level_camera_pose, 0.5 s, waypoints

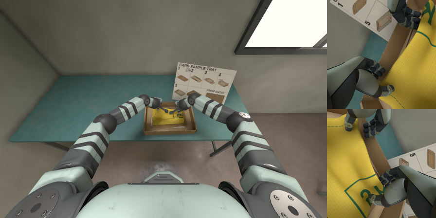R 110 688 464, 12 99 -6, -19 8 98, 36, tips 13 15 104, 17 64 105, 3 64 105, -11 64 102. L -36 688 497, -9 100 4, -26 1 -97, 35, tips 13 -16 104, 18 -64 105, 3 -63 105, -10 -64 102. Base. Head 0 55. Camera 1549, 0 82 57, 100 0 0
R528672366512599494481508598036t500500500i500500500m500500500r500500500 L491672374491600504474501403035t500500500i500500500m500500500r500500500 B500500500 E500500

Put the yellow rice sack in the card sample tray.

R527675366512599494481508598036t500499500 L491676374491600504474501403036
